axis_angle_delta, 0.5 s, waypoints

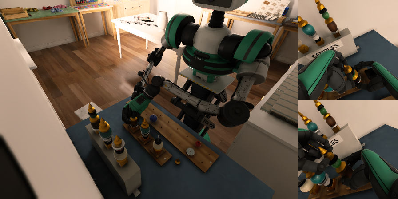R 493 -89 67, 32 88 -34, 94 -35 -1, 33, tips 15 20 124, 23 69 125, 6 69 125, -10 43 56, -22 42 51. L 493 -81 131, 3 -26 -96, -100 -3 -3, 10, tips 18 -28 106, 18 -64 107, 7 -43 71, -10 -40 63, -21 -39 57. Base. Camera 797 381 702, -50 -56 -66, -75 66 1

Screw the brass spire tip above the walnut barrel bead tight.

right position: 0.0 0.0 0.0; gripper: 1.8; thumb: 0.2 3.0 -0.9; index: -0.1 -1.3 -0.4; middle: 0.0 -1.3 -0.5; ring: 0.0 0.0 0.0; little: 0.1 -0.1 0.1
left position: -0.1 0.0 0.0; rotation: -0.01 0.00 -1.00 57.2; gripper: 0.0; thumb: 0.1 -1.2 -0.5; index: 0.3 1.3 -0.6; middle: 0.0 0.0 -0.6; ring: 0.0 0.0 -0.5; little: 0.1 0.0 -0.3
base: 0.0 0.0 0.0
